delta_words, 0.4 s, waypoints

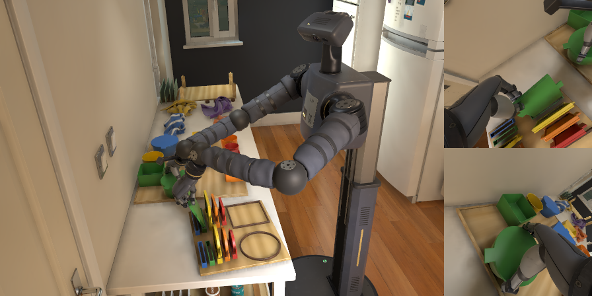R -245 835 1358, 0 100 0, -53 0 85, 96, tips 15 -20 118, 22 116 117, 3 114 120, -13 112 119, -28 108 99. L -151 756 1086, 24 96 15, 96 -25 7, 0, tips 15 -42 124, 23 -54 125, 6 -52 125, -10 -43 56, -22 -42 51. Base. Camera 894, -2 45 89, 100 5 0

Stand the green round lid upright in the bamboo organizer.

R left 3 up 1 near 9 tipnear 5 cw 1t500539506i499474507m501485503r501494502l500500500 L right 26 up 1 away 1 tipnear 2 ccw 2 tipleft 12 open 1t504459475i496521489m497522486r500500500l500500500 B500500500
